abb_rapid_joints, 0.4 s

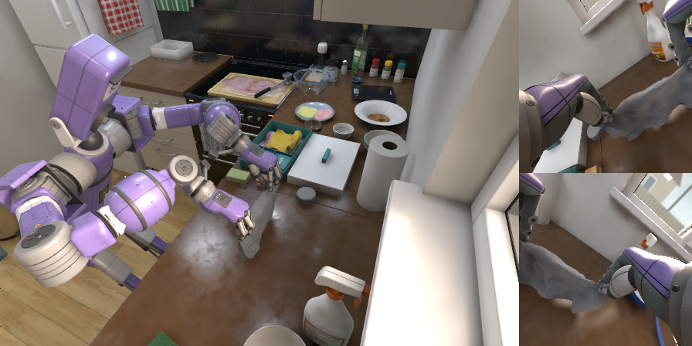R joints 139 36 -97 106 55 -79 81, 613 -98 138, 24 -3 -97, 96 -13 24, 0, tips 17 41 124, 22 53 126, 8 50 125, -13 47 121. L joints 118 35 -69 101 49 -79 55, 632 77 139, 24 -3 -97, -96 13 -24, 0, tips 14 -37 125, 22 -51 126, 3 -50 126, -12 -47 122. Torso joints 370. Base. Camera 815 -534 754, -25 71 -66, 96 29 -5
T_ROB_R: MoveAbsJ [139.4,35.9,-97.1,105.6,55.5,-79.3,81.4], vmax, fine, tool0;
T_ROB_R: g_MoveTo 0.0;
T_ROB_R: Set_thumb [17.1,41.1,124.2];
T_ROB_R: Set_index [22.3,52.8,126.4];
T_ROB_R: Set_middle [7.8,49.9,124.8];
T_ROB_R: Set_ring [-12.9,47.2,121.2];
T_ROB_L: MoveAbsJ [117.8,34.7,-69.5,100.6,49.0,-79.5,54.6], vmax, fine, tool0;
T_ROB_L: g_MoveTo 0.0;
T_ROB_L: Set_thumb [14.3,-37.2,125.4];
T_ROB_L: Set_index [21.6,-51.2,125.9];
T_ROB_L: Set_middle [2.6,-50.3,126.2];
T_ROB_L: Set_ring [-12.4,-47.4,121.8];
Set_torso [370.2];
Set_base [0.0,0.0,0.0];

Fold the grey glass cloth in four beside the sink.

T_ROB_R: MoveAbsJ [137.8,36.9,-98.6,111.1,48.3,-80.3,87.1], vmax, fine, tool0;
T_ROB_R: Set_thumb [20.9,78.8,103.1];
T_ROB_R: Set_index [18.1,27.2,113.9];
T_ROB_R: Set_middle [4.7,39.2,118.8];
T_ROB_R: Set_ring [-12.9,47.0,121.1];
T_ROB_L: MoveAbsJ [115.0,37.2,-70.7,106.5,42.9,-77.3,59.1], vmax, fine, tool0;
T_ROB_L: Set_thumb [20.9,-80.4,101.7];
T_ROB_L: Set_index [18.1,-26.6,113.2];
T_ROB_L: Set_middle [4.7,-36.2,118.1];
T_ROB_L: Set_ring [-12.4,-47.3,121.8];
Set_base [-0.1,0.0,0.0];
